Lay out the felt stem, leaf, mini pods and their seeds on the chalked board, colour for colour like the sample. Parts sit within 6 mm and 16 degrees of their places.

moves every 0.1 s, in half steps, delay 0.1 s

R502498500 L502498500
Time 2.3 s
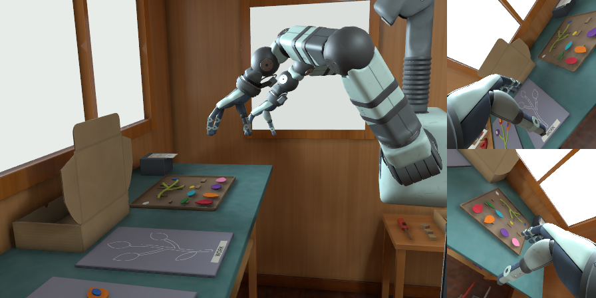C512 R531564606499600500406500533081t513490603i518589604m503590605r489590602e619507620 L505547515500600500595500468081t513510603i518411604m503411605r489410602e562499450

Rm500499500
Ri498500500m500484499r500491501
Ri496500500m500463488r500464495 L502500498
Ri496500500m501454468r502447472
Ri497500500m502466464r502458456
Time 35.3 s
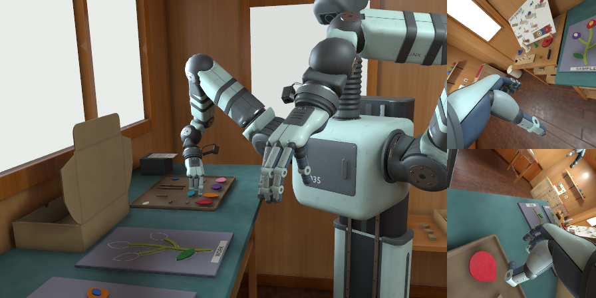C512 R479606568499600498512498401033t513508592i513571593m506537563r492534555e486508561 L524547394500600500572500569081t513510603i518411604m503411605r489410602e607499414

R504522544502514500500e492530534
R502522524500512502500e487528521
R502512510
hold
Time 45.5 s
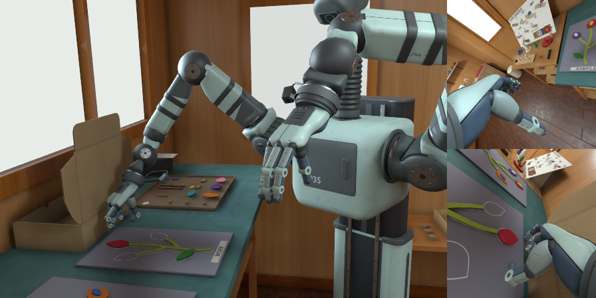C512 R430608513498600498431497427033t513508592i513571593m506536562r492533555e483506532 L524547394500600500572500569081t513510603i518411604m503411605r489410602e608499414

R516490542500558500500
R516490542502556500500
R518492544502556500500
R518492544500558500500
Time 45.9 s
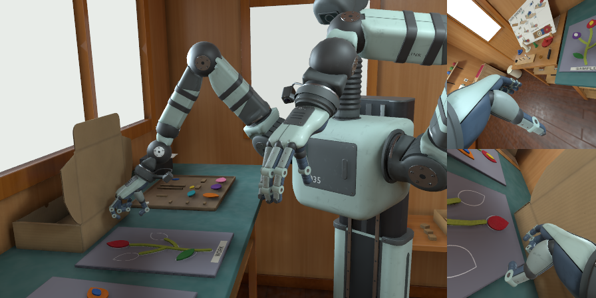C512 R433606524498600499405497469033t513508592i513571593m506536562r492533555e491499526 L524547394500600500572500569081t513510603i518411604m503411605r489410602e608499414

R518492544500558500500
R520494545500558500500
R523494547500556500500
R525494548500558500500
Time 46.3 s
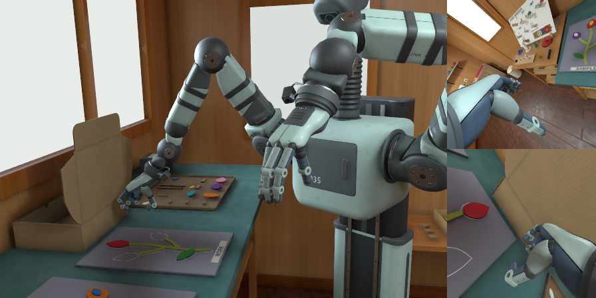C512 R437605534497600500401497512033t513508592i513571593m506536562r492533555e497498517 L524547394500600500572500569081t513510603i518411604m503411605r489410602e608499414

R525496548500558500500
R527496550500558500500
R530496552500558500500
R531496551500558500500
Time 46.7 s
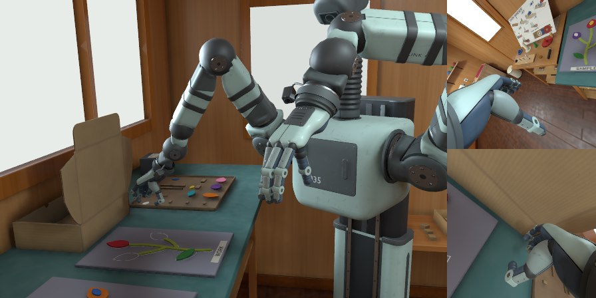C512 R442604543498600501412498548033t513508592i513571593m506536562r492533555e499499511 L524547394500600500572500569081t513510603i518411604m503411605r489410602e608499414

R534498553500558500500
R536498555500558500500
R538498556500558500500
R540498556500556500500
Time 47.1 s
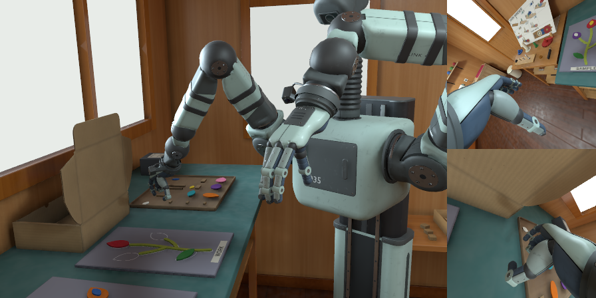C512 R450604556498600501446498584033t513508592i513571593m506536562r492533555e499501507 L524547394500600500572500569081t513510603i518411604m503411605r489410602e608499414

R545500557500558500500
R549502560500558500500
R554502562500556500500e478508516
R560502564500556500500
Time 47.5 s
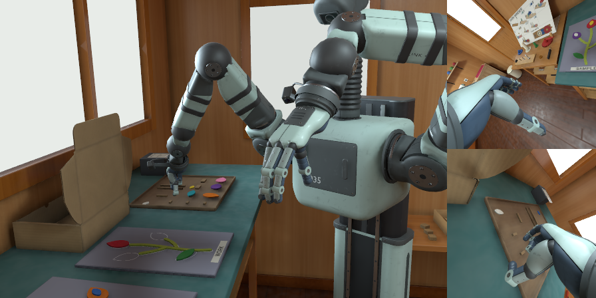C512 R461604570499600502487498599033t513508592i513571593m506536562r492533555e495502510 L524547394500600500572500569081t513510603i518411604m503411605r489410602e608499414

R569504567500556498500
R577506568500554498500
R581510565500550500500
R575514556500540500500
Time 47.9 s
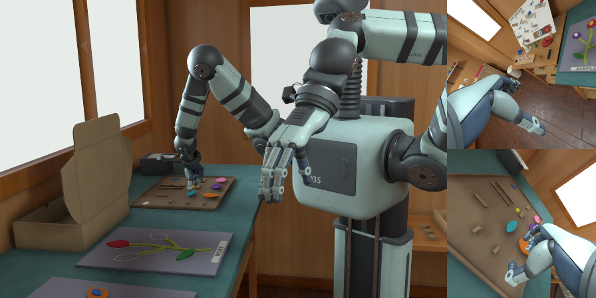C512 R477606584500600501528499596033t513508592i513571593m506536562r492533555e490502520 L524547394500600500572500569081t513510603i518411604m503411605r489410602e608499414

R565518543500528500500
R546520528502516500500 L502500500
R529522515502508500500
R514514508500504500500
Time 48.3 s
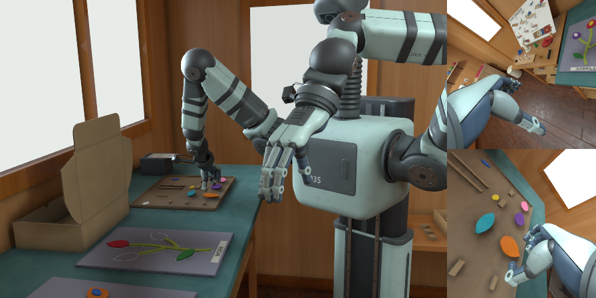C512 R486610591500600502542498591033t513508592i513571593m506536562r492533555e486504527 L524547394500600500572500569081t513510603i518411604m503411605r489410602e608499414

hold
R502498500
hold
R502500502
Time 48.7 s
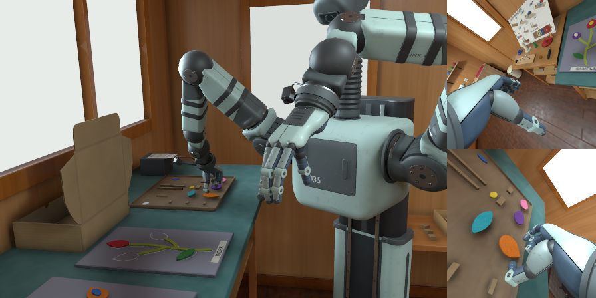C512 R487611592500600501543499590033t513508592i513571593m506536562r492533555e484505529 L524547394500600500572500569081t513510603i518411604m503411605r489410602e608499414

R497504509500498500500
R495508515502496500500
R496514513
R499518506
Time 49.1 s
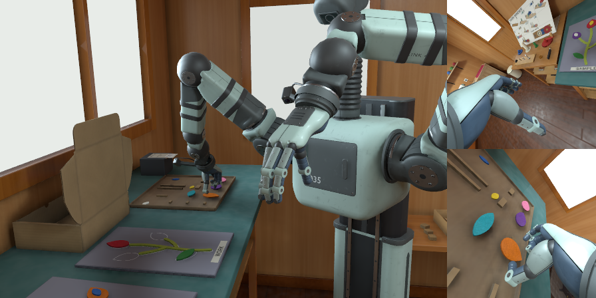C512 R486613594500600502541498591033t513508592i513571593m506536562r492533555e483507530 L524547394500600500572500569081t513510603i518411604m503411605r489410602e608499414

R501518504
R502514502
R502510500
R502506500
